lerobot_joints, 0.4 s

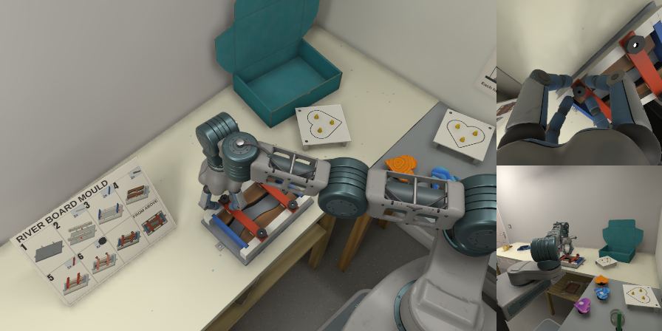R joints 68 -104 85 5 38 90 174, 581 125 68, 0 0 -100, -100 -8 0, 40, tips 0 -29 157, 28 0 157, 0 30 157, -29 0 156. Torso joints 532. Base. Camera 110 435 1049, 43 -35 -83, -65 -76 -1
{"j1.pos": 68.2, "j2.pos": -104.3, "j3.pos": 84.8, "j4.pos": 4.9, "j5.pos": 38.0, "j6.pos": 90.2, "j7.pos": 173.6, "grip.pos": 25, "thumb_x.pos": 0.0, "thumb_y.pos": -29.1, "thumb_z.pos": 156.7, "index_x.pos": 28.3, "index_y.pos": 0.0, "index_z.pos": 156.6, "middle_x.pos": 0.0, "middle_y.pos": 29.5, "middle_z.pos": 156.5, "ring_x.pos": -29.1, "ring_y.pos": 0.0, "ring_z.pos": 156.4, "t1.pos": 532.4, "forward.pos": 0.0, "left.pos": 0.0, "turn_left.pos": 0.0}

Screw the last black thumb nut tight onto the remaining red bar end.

{"j1.pos": 68.4, "j2.pos": -104.5, "j3.pos": 84.0, "j4.pos": 5.7, "j5.pos": 37.1, "j6.pos": 90.2, "j7.pos": 150.6, "grip.pos": 26, "thumb_x.pos": 0.0, "thumb_y.pos": -30.2, "thumb_z.pos": 157.0, "index_x.pos": 30.8, "index_y.pos": 0.0, "index_z.pos": 157.2, "middle_x.pos": 0.0, "middle_y.pos": 31.2, "middle_z.pos": 157.3, "ring_x.pos": -30.7, "ring_y.pos": 0.0, "ring_z.pos": 156.8, "t1.pos": 529.2, "forward.pos": -0.1, "left.pos": 0.0, "turn_left.pos": 0.0}
